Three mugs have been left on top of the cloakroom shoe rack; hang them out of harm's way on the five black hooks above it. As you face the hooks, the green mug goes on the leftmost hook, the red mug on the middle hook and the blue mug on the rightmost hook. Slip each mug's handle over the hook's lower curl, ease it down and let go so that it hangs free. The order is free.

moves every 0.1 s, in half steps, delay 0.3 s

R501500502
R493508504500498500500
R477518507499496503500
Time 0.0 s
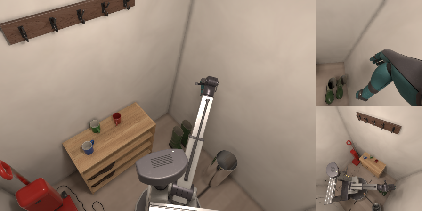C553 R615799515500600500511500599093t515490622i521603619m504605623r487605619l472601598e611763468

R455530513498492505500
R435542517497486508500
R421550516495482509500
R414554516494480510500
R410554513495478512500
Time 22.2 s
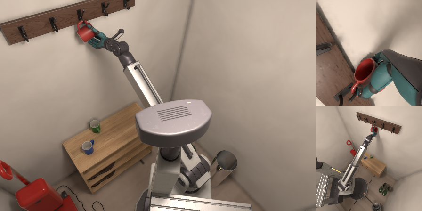C553 R429682503416461538484584552093t515492622i521602619m504603623r487603619l472602598e489692449

R547530473
R554530465
R549524465
R538514473
R523508484
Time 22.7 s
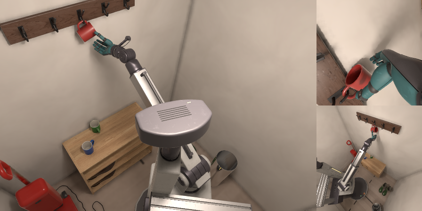C553 R440689497416461538484584551093t515490622i521604619m504605623r487606619l472601598e500699442

hold
R503500501
hold
hold
R504502503
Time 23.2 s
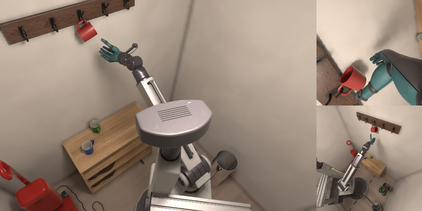C553 R446693491416461538484584551093t515490622i521604619m504605623r487606619l472601598e505702437

R504512503e498514501
R504526503e498528501
R504540503e500540500
R504548503e500548500
R504552503e500552500
R504550503e500550500
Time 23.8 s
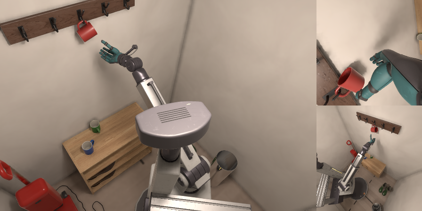C553 R446697491416461538484584551093t515490622i521604619m504605623r487606619l472601598e505708437

R504546503e500546500
R504544503e501544502
R503540501e500540500
R503536501e500536500
R502530504e498530501
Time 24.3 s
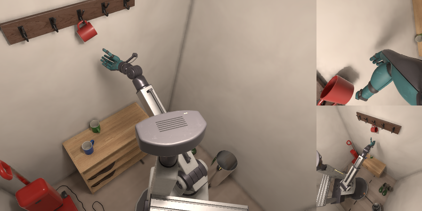C553 R446710491416461538484584551093t515490622i521604619m504605623r487606619l472601598e505719437

R502530504e496532502
R504534503e498536501
R504528503e501530502
R504514503
hold
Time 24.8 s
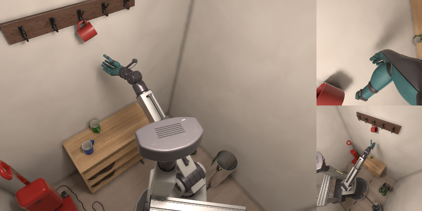C553 R446721491416461538484584551093t515490622i521604619m504605623r487606619l472601598e505731437

hold
hold
hold
R504502500
R507514492501500497500
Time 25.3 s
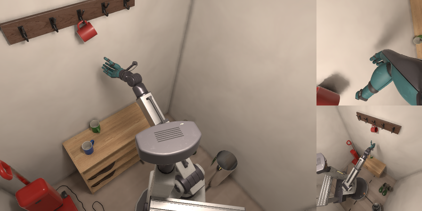C553 R446724491416461538484584551093t515490622i521604619m504605623r487606619l472601598e505733437

R512532483503498492500
R511554468506498486500
R505570455508496480500
R493580450509494478500
R483582448512492474500
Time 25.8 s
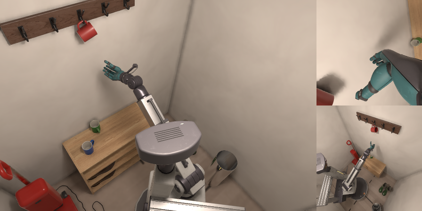C553 R448731486413465536488584554093t515490622i521604619m504605623r487606619l472601598e506738433

R476582447513490471500
R474580446513490471500
R473578449515488471500
R471578450515486468500
R470576452515486468500
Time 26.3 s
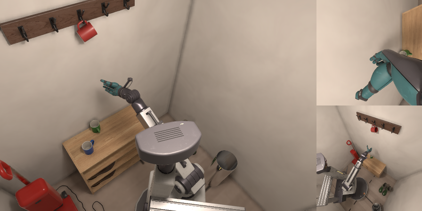C553 R442754471405484526504578563093t515490622i521604619m504605623r487606619l472601598e504752421

R473570455516486470500
R475568459516486470500
R476564460515486471500
R477564462516486470500
R481560465517486471500
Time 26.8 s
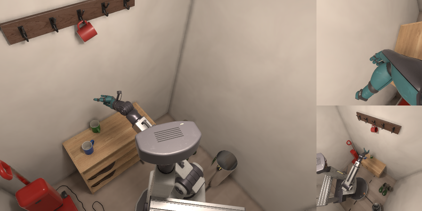C553 R434775457401509513516563576093t515490622i521604619m504605623r487606619l472601598e497764411

R481558465517486471500
R481556467517486471500
R481556469517484471500
R483556470517484471500
R484554472517484471500
